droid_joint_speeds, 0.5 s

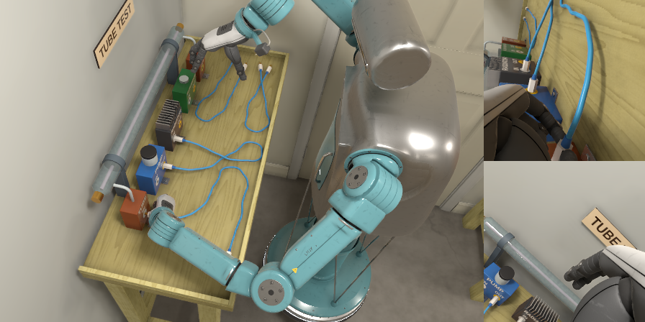R joints 132 8 -84 90 -91 96 -98, 443 32 417, 0 0 -100, 100 0 0, 96, tips 15 -12 123, 21 106 124, 4 106 125. L joints 42 42 -34 83 82 -58 -90, 578 251 30, 54 -1 -84, 2 100 0, 3, tips 18 -34 106, 18 -59 107, 7 -45 62. Torso joints 328. Base. Camera 267 761 1108, 8 -57 -81, -98 -21 5

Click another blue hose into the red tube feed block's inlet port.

[0.00, 0.00, 0.00, 0.00, 0.00, 0.00, 0.00, 0.00, 0.000, 0.000, 0.000, 0.000, 0.000, 0.000, 0.000, 0.000, 0.000, 0.18, -0.12, -0.02, -0.32, 0.12, -0.17, -0.30, 1.00, 0.001, -0.012, -0.005, 0.004, 0.012, -0.008, 0.000, 0.000, 0.000, 0.000, 0.000, 0.000, 0.000]
